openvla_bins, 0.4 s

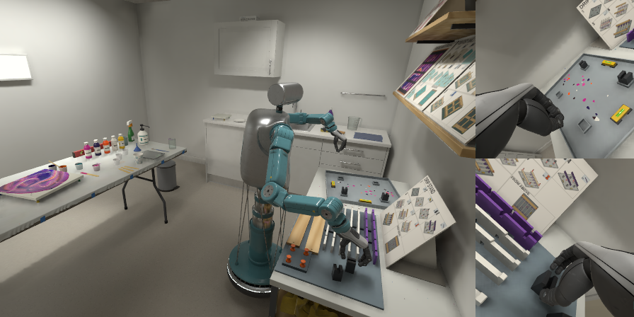R 430 375 938, -3 93 36, 90 18 -39, 42, tips 15 18 125, 21 75 126, 4 75 126. L 672 -56 1669, -3 93 36, -93 -15 34, 0, tips 14 -42 123, 21 -50 125, 4 -49 124. Base. Camera 738, 3 -93 -36

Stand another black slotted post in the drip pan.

127 138 132 127 126 128 113 128 128 128 128 128 128 128 128 128 128 128 128 128 128 128 0 128 128 128 128 128 128 128 128 128 128 128 128
